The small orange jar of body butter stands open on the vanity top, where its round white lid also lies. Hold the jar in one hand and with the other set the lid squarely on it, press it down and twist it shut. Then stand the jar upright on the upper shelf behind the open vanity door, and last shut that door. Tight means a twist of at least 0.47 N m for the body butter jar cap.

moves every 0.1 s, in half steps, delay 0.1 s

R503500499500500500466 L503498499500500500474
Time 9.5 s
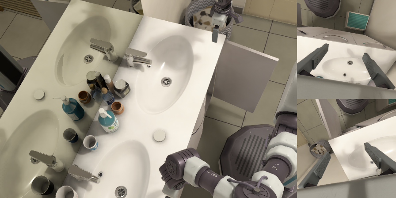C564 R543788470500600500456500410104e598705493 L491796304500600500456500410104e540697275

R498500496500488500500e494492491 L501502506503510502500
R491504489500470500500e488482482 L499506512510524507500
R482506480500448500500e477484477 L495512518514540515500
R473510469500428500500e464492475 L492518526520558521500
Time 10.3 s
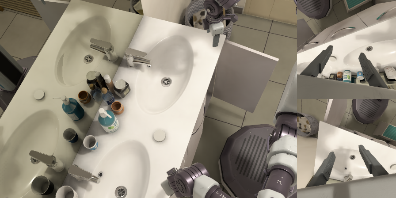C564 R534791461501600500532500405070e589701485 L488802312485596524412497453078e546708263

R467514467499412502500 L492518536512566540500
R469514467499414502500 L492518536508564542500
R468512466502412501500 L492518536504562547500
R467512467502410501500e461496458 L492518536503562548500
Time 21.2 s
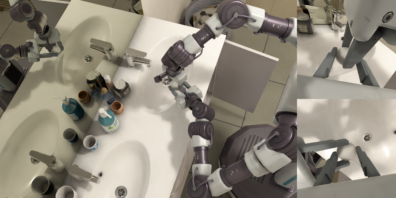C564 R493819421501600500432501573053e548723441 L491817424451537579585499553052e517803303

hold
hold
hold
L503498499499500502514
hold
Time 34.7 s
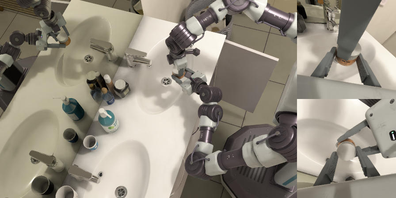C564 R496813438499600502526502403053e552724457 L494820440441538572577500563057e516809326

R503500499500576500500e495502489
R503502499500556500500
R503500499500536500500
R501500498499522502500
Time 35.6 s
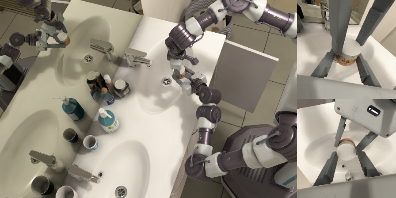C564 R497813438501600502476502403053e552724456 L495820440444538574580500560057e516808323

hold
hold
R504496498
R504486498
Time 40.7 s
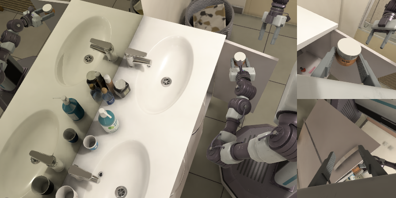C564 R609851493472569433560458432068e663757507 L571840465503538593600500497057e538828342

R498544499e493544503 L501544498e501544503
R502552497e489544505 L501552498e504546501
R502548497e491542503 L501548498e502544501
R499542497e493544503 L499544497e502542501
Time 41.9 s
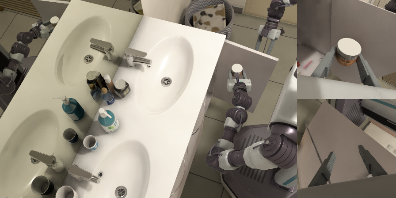C564 R609880493473569433559458432068e662784508 L571868465503538593600500497057e539855342

R502540497e496542502 L499540497e499540502
R499538497e496542502 L501538498e498540503
R501534498e499542502 L501534498e498540506
R501526498e503540499 L501524498e497538505
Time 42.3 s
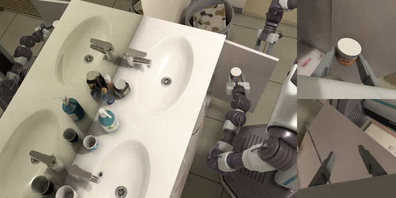C564 R609889493473569433559458432068e662793508 L571877465503538593600500497057e539864342

R499514497e501524498 L501512498e497522505
R499502497
hold
hold
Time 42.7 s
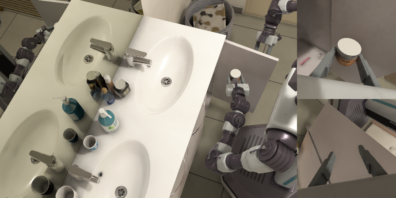C564 R609892493473569433559458432068e663799507 L571881466503538593600500497057e538869342

hold
hold
Le487490508
Le459470520
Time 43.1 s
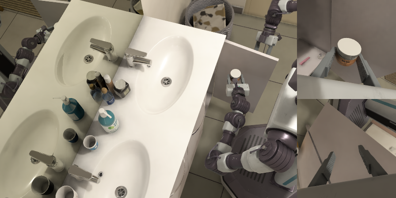C564 R609892493473569433559458432068e663798507 L571881466503538593600500497057e538869342

Le441452532
Le437442539
R501498498 Le442438545
Le449434550
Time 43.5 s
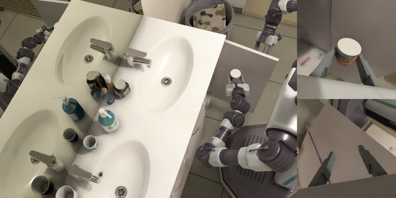C564 R609892493473569433559458432068e663798507 L571881466503537593600500497057e528861348

Le456432553
Le464430555
Le470426562
L502506497498500499500
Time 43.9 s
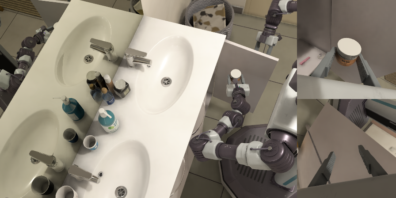C564 R609892493473569433559458432068e663798507 L571881465503538593600500497057e520850356

hold
hold
hold
L499498497
Le505508493
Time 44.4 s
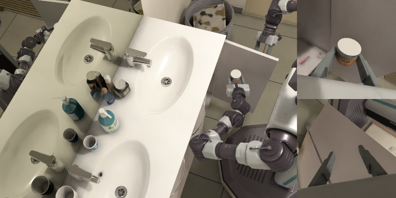C564 R609892493472569433559458432068e663798507 L571882465503538592600499497057e520850356

L501498498e520530478
Le534548465
Le543556462
Le547552464
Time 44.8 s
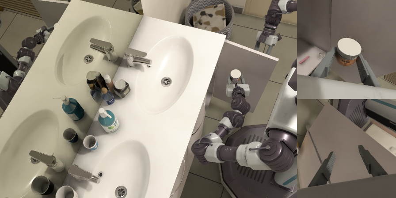C564 R609892493473569433559458432068e663798507 L571882465503538592600499497057e524856351

Le552550467
Le555548470
L499498497e546536479
Le524518490
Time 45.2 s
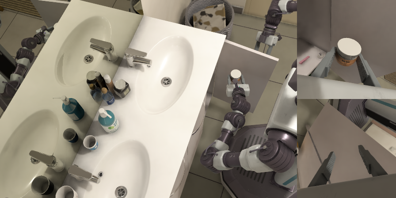C564 R609892493473569433559458432068e663799507 L571882465503538592600499497057e534867344

hold
hold
hold
R501502498 L501502498
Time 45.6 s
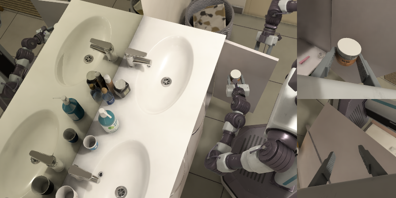C564 R609892493473569433559458432068e663799507 L571882465503538592600499497057e538869342

R501512498e496514502 L501512498e501514503
R501528498e497530501 L501528498e501530503
R501542498e496540502 L501542498e502542501
R499550497e491542503 L501550498e503544499
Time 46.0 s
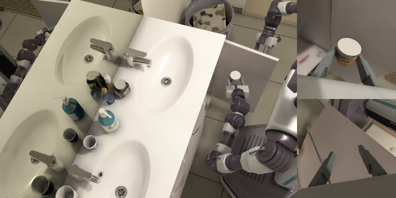C564 R609897493473569433559458432068e663802507 L571887465503538592600499497057e538872342

R498548499e491542503 L501548498e503544499
R501542498e496542502 L499542497e500542500
R501538498e500542500 L499538497e499542502
R499538497e497542501 L501540498e499542502
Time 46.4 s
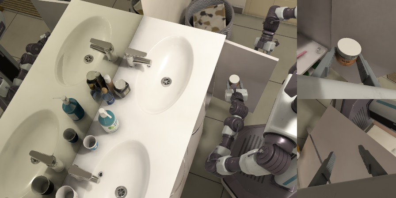C564 R609908493473569433559458432068e661811508 L571897465503538593600499497057e538882342

R499538497e497542501 L501538498e499542502
R501540498e497542501 L501538498e499542502
R501542498e497544501 L501540498e499542502
R501538498e497542501 L501540498e499542502
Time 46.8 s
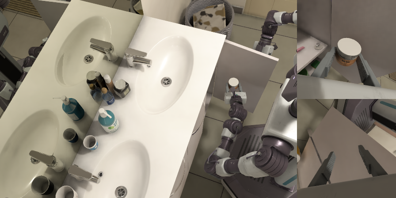C564 R609917493473569433559458432068e662820508 L571906465503538592600499497057e538891342

R501530498e503540499 L501530498e498540503
R498514499e506530499 L501516498e497528505
R501504498
hold
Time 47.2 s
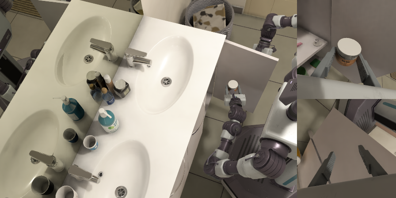C564 R609922493472569433559458432068e663828507 L571912465503538592600499497057e538899342

hold
hold
hold
R501498498500500500536 L477504501500490500500
L449508506500480500500
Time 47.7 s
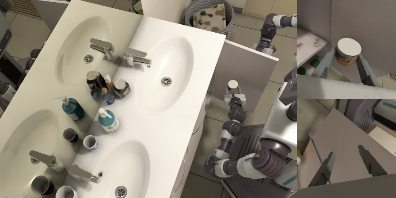C564 R609922493473569433559458432068e663828507 L571912465503538592600499497057e538899342

L427512511500470500500
L414516511502464501500
L407518511502462501500
L403518511500460500500
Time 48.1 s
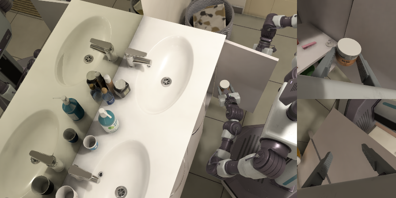C564 R609922493473569433559457432092e663828507 L557915468485538591599499517057e542901343

L403516511500460500500
L404518509501460503500e504492544
L414528509501464503500e500488546
L430538510500472500500
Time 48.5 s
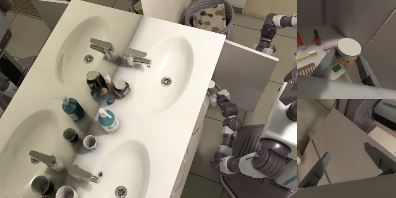C564 R609922493473569433559458432104e663828507 L536919470459538583590499544057e545902350

L455556513500484500500
L477564513
L493554507
L500532500
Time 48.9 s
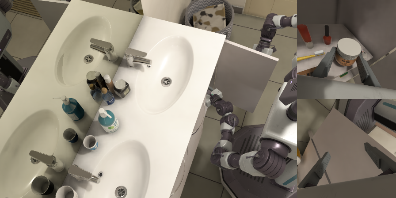C564 R609922493473569433559458432104e663828507 L525930473448537577583500556057e548902356

L501518498
L500510500
hold
L501506498
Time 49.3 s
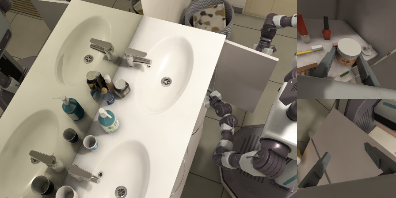C564 R609922493473569433559458432104e663828507 L525935474448537577583500556057e549902356

hold
hold
L501506498498500499511
hold
hold
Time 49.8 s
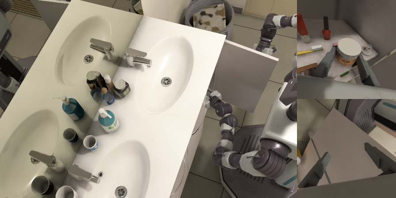C564 R609922493473569433559458432104e662828507 L525936473448538577583500556059e549902356

hold
hold
hold
L503498492
L512488479
